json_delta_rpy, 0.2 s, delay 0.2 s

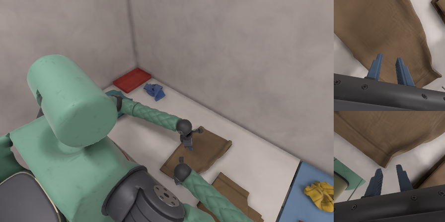R 405 -146 86, 26 4 -96, 83 -52 20, 31. L 585 -51 129, 19 -19 -96, -80 -60 -3, 30. Base. Camera 17 -349 1124, 51 45 -73, 66 -75 0

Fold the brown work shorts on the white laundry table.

{"right": {"position": {"x": -0.3, "y": 4.6, "z": -1.0}, "rotation": {"roll": -0.4, "pitch": 0.5, "yaw": 7.1}, "grip": 0.32}, "left": {"position": {"x": -38.7, "y": 15.3, "z": -9.3}, "rotation": {"roll": 1.5, "pitch": -1.1, "yaw": -6.7}, "grip": 0.33}}
